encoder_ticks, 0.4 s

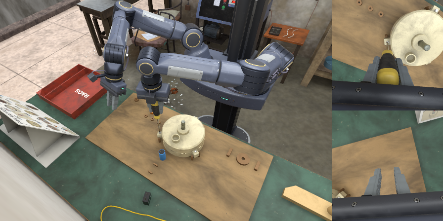R joints 48 51 75 91 98 -75 48, 570 -289 1046, 34 -6 -94, -17 -99 0, 24. L joints -11 71 67 58 109 -99 -95, 515 -96 1075, 0 0 -100, -36 93 0, 29. Torso joints 576. Base. Camera 916 270 1673, -52 -41 -75, -56 83 -7
2590,2627,2902,3086,3166,1195,2589,24,1922,2861,2809,2712,3291,917,963,29,576,0,0,2048

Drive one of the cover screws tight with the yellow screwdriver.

2590,2628,2901,3087,3165,1196,2590,24,1915,2843,2769,2716,3328,939,1592,0,577,0,0,2048
